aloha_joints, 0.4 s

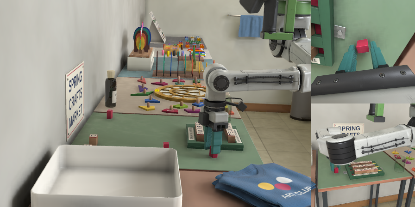R joints -102 82 95 99 -82 -87 -20, 619 354 31, 0 0 -100, -38 93 0, 35. Torso joints 327. Base. Camera 769 1767 508, 2 -97 -24, -100 -3 3
[-1.781, 1.439, 1.652, 1.729, -1.423, -1.514, -0.346, 0.37, 0.327, 0.000, 0.000, 0.000]

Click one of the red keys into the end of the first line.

[-1.780, 1.438, 1.653, 1.730, -1.422, -1.513, -0.346, 0.00, 0.327, 0.000, 0.000, 0.000]
